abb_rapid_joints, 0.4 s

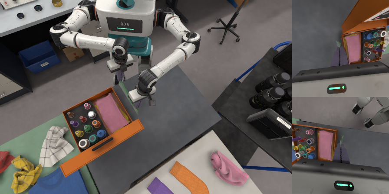R joints 107 9 -87 90 -79 101 -134, 423 -6 1053, 8 -12 -99, -58 80 -15, 2. L joints 110 24 -103 69 -69 81 -101, 586 113 1054, 12 -17 -98, 57 -79 21, 2. Torso joints 363. Base. Camera 863 147 1849, -39 1 -92, -8 100 5
T_ROB_R: MoveAbsJ [106.8,8.7,-87.4,90.5,-79.0,101.2,-133.8], vmax, fine, tool0;
T_ROB_R: g_MoveTo 2.3;
T_ROB_L: MoveAbsJ [110.5,23.9,-102.7,69.0,-68.9,81.2,-100.8], vmax, fine, tool0;
T_ROB_L: g_MoveTo 2.3;
Set_torso [362.9];
Set_base [0.0,0.0,0.0];

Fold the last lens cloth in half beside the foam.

T_ROB_R: MoveAbsJ [110.5,14.1,-93.5,91.1,-80.9,100.1,-140.9], vmax, fine, tool0;
T_ROB_R: g_MoveTo 2.5;
T_ROB_L: MoveAbsJ [107.4,18.1,-100.5,61.7,-69.3,74.4,-101.6], vmax, fine, tool0;
T_ROB_L: g_MoveTo 0.0;
